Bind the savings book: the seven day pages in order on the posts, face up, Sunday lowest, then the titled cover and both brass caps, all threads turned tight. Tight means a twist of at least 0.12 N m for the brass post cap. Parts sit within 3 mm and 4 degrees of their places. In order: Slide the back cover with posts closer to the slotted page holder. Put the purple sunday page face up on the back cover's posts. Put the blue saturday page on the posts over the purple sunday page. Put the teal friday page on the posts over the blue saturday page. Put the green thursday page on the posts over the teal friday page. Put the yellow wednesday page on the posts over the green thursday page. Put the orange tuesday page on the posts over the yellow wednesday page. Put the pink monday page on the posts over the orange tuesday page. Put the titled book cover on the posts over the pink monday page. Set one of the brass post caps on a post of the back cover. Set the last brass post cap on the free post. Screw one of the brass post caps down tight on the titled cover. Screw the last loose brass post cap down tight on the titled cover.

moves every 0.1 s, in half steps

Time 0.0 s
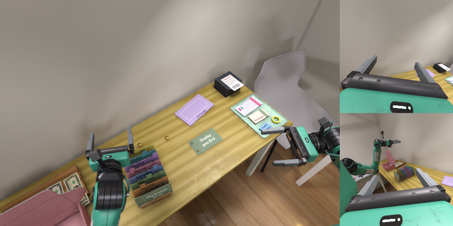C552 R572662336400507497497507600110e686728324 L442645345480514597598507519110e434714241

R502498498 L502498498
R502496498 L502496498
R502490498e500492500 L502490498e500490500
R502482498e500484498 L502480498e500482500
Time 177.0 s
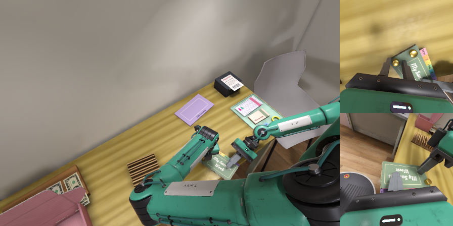C552 R554740352430550448429457555000e678678387 L526741362500600500598500518032e481650290

L500498500500406500500
L500500500498394500500
L502500500500392500500
L502500500500392500500
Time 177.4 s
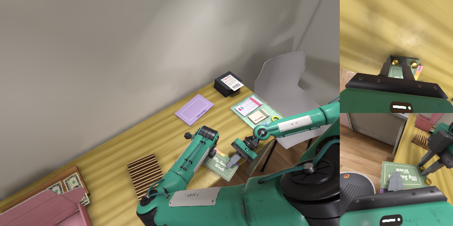C552 R554740352430550448429457555000e678678387 L526741362501600500564500577032e486657284

L500498498500392500500
L500498500500392500500
L500500500500392500500
L500500500500392500500
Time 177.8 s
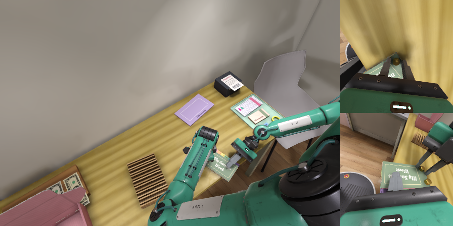C552 R554740352430550448429457555000e678678387 L526741362500600500475500597032e493665278

L500498500500394500500
L502498500500392500500
L502498500500392500500
L500500500500392500500
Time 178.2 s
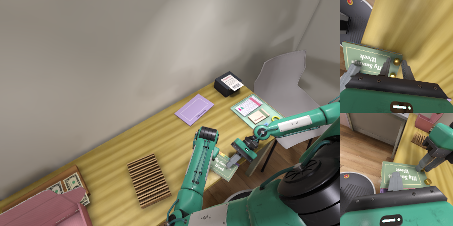C552 R554740352430550448429457555000e678678387 L526741362500600500412500547032e503672273

L500500500500392500500
L500498500500390500500
L500498500500392500500
L500498500500394500500
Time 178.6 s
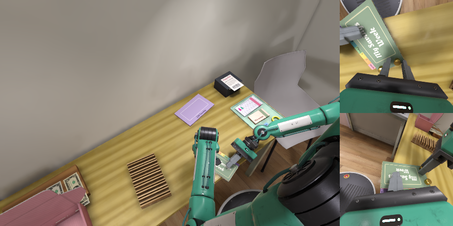C552 R554740352430550448429457555000e678678387 L526741362500600500405500468032e516680270

L500500500500392500500
L500500498500390500500e570526497
L500498498500390500500
L500498500500392500500
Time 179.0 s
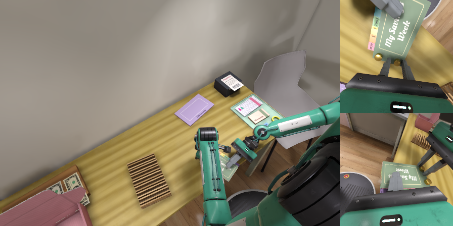C552 R554740352430549448429457555000e678678387 L526741362500600500452500413032e532686269

L500498500500394500500
L500498500500392500500
L500498500500392502500e585508520
L500498500500392502500
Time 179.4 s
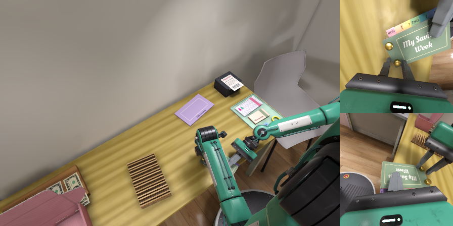C552 R554740352430549448429457555000e678678387 L526741362500600500541499409032e552689273

L498498500500392500500
L498498498500392500500e586496536
L500498498500408502500
L500498500500450502500
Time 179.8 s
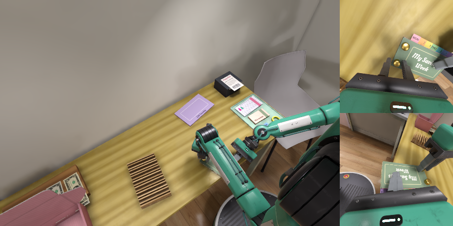C552 R554740352430549448429457556000e678678387 L527741362501600499593499464032e570688280

hold
hold
hold
L500500498502500500468
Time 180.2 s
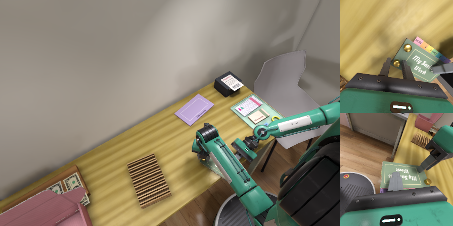C552 R554740352430549448429457555000e678678387 L526741362500600499595500470032e571688281

hold
hold
hold
L500498500500518500500
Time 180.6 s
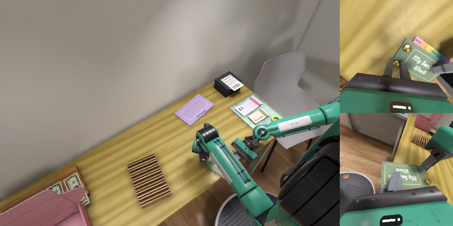C552 R554740352430549449429457556000e678678387 L527741362500600500595500470019e572688280

L500498500500560500500e447506478
L500498500500596500500
L498500498500606500500
L500500498500608502500e406500469
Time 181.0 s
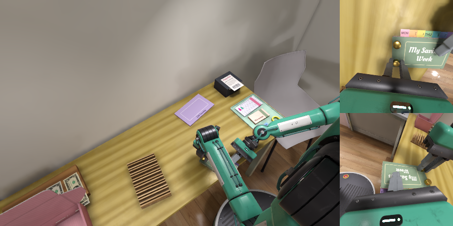C552 R554740352430549449429457556000e678678387 L527741362501600500560500420019e558689275

L500500498500610502500
L500500498500610502500
L500500498500608502500
L500500498500608500500
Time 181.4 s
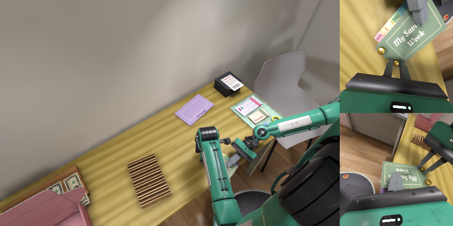C552 R554740352430549449429457556000e678678387 L527741362500600500482500402019e538687270

L500500498500610500500
L500502498500608502500e414472500
L502502500500610502500
L502502498500610502500
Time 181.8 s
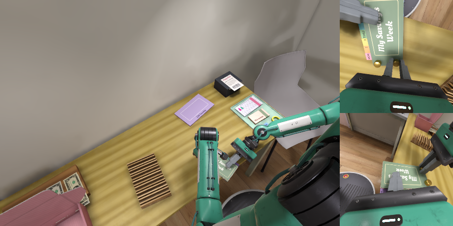C552 R554740352430549449429457556000e678678387 L526741362500600500422500438019e519681270

L502502498500610500500
L504502498500610500500
L504502498500610502500
L506502498500610502500
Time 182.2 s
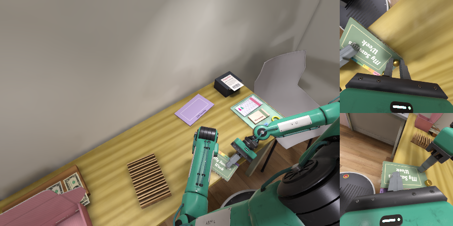C552 R554740352430550449429457556000e678678387 L526741362500600500403500526019e505674273

L506504496500610502500
L506504496500612500500
L508504495500610500500
L508504495500608500500
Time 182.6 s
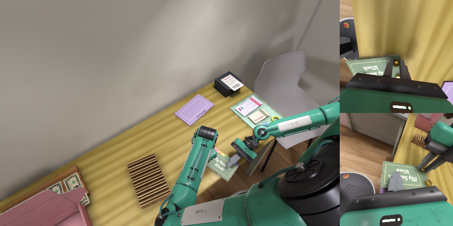C552 R554740352430550449429457556000e678678387 L525741362500600500454500589019e494666277

L509504493500610500500
L509504493500610500500
L509504493500610500500
L509504493500610500500
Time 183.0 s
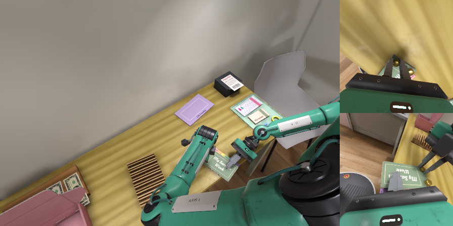C552 R554740352430549448429457555000e678678387 L525741363500600500534500594019e487659283

L509504493500610500500
L509506493500610500500
L507506490498610500500
L507506490498594500500
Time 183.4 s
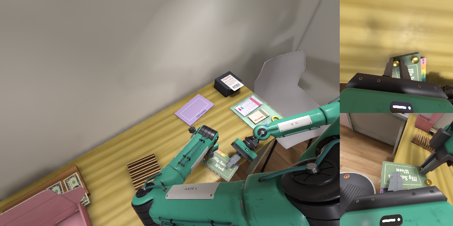C552 R554740351430549448429457555000e678678387 L526741363500600501593500538019e481651289

L505506490498550500500
hold
L505506492498502500500
hold
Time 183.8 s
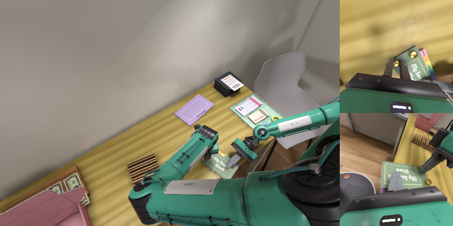C552 R554740351430549448429457555000e678678387 L526741363500600501599499517019e480649291

L505506492498500500513
hold
hold
hold
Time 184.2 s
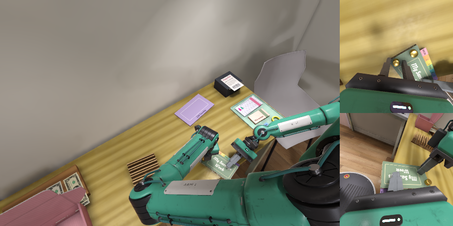C552 R554740351430550448429457555000e678678387 L526742362500600500599500516032e480649291

L502500498500482500500
L502500498500440500500
L502500498500406500500
L502500500500394500500
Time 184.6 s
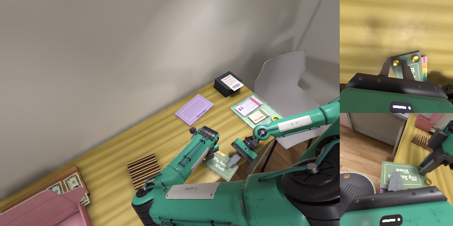C552 R554740351430550448429457555000e678678387 L526742362500600500589500545032e482653287

L504500500500392498500
L502500500500390498500
L502500500500390500500
L500500500500392500500
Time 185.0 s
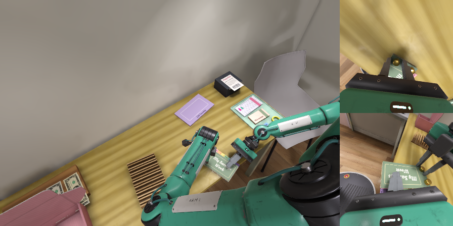C552 R554740352430550448429457555000e678678387 L526742362500600500517500599032e489661281

L502498500500392498500
L502498500500390498500
L500498502500390500500
L500500502500392502500
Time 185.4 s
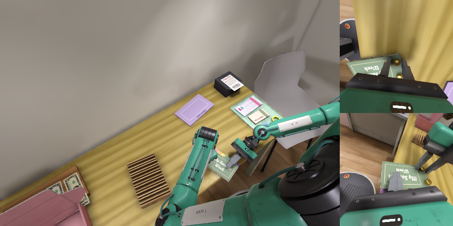C552 R554740352430550448429457555000e678678387 L526742362501600500447500585032e497668276

L500500500500392500500
L500498498500392500500
L500498500500394500500
L500498500500394500500
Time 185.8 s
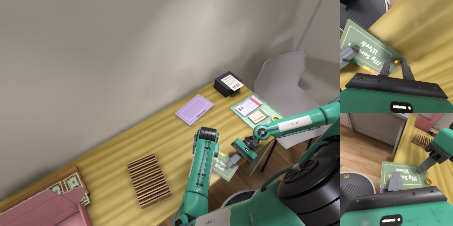C552 R554740352430550448429457555000e678678387 L526742362500600500400500509032e508676272

L500498500500390500500
L502498500500392500500
L502500500500392500500
L500500500500394500500e568526497
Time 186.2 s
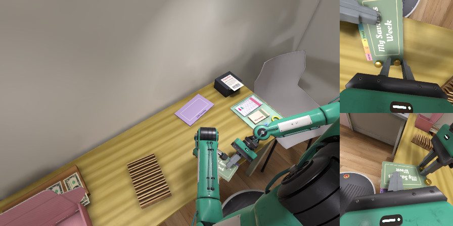C552 R554740352430550448429457555000e678678387 L526742362500600500420500440032e524683269

L500498500500392500500
L498498500500392502500
L500498500500392502500
L500498498500390500500e585514514
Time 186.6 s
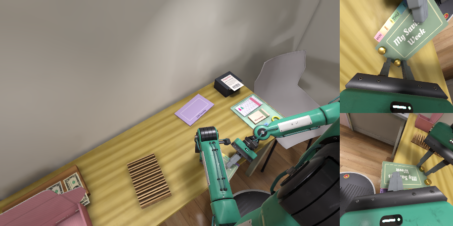C552 R554740352430550448429457555000e678678387 L526742362500600499500499400032e541688271

L500498500502390500500
L498498500502392500500
L500498500500394500500e586500530
L500498500500394500500
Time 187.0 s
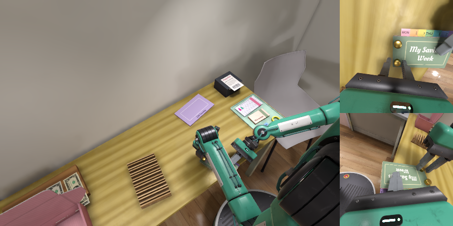C552 R554740352430549448429457555000e678678387 L526742362501600500575499433032e561689276

L498500500500410502500
L500500498500452502500
hold
L498498500500500500500
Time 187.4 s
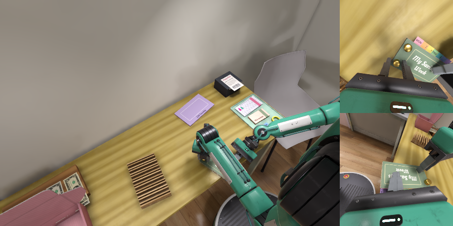C552 R554740352430549448429457556000e678678387 L527742362500600500595500470032e571688280

hold
hold
L502498498500500500468
hold
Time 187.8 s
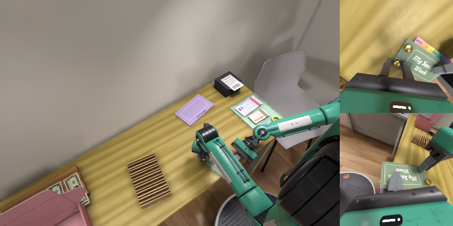C552 R554740352430549448429457556000e678678387 L526742362500600499595500470022e571688280

hold
hold
L500498500500518500500e479504490
L500500500500560500500
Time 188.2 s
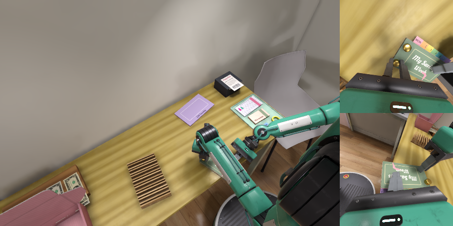C552 R554740352430549449429457556000e678678387 L527742362500600499594499465018e569688280

L500500498500596500500
L500500496500606502500e410502463
L500500498500608502500
L500500498500608500500
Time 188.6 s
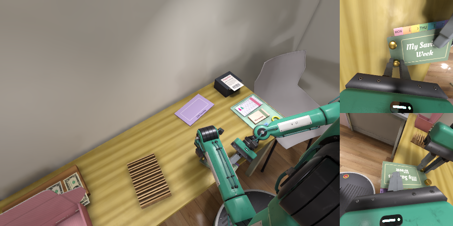C552 R554740352430549449429457556000e678678387 L527742362500600499543499410018e551689273

L500500498500610500500
L500500498500610500500e407484485
L500502498502610502500
L500502498502608502500
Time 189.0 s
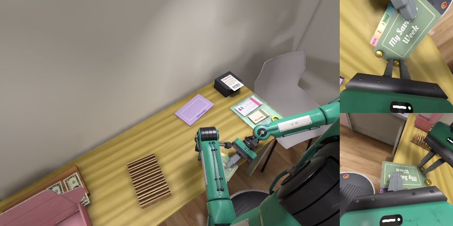C552 R554740352430549449429457556000e678678387 L527742362500600500472500404018e532685269

L500502498500610500500
L502502500500610500500
L502502500500608502500
L502502498500608502500
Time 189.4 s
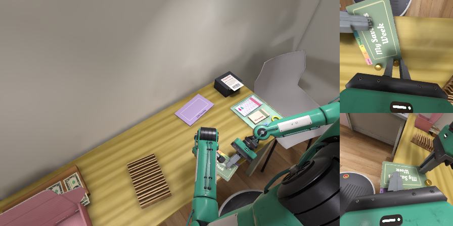C552 R554740352430550449429457556000e678678387 L526741362500600500407500464018e515679270

L502504498500612502500
L504504498500610502500
L504504496500612502500
L506504496500612502500
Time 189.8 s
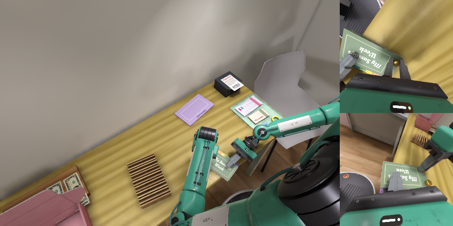C552 R554740352430550449429457556000e678678387 L526741362500600501406500535018e502672274

L506504496500600502500
L506504494498572500500
L506504494498548500500
L506504494498540500500
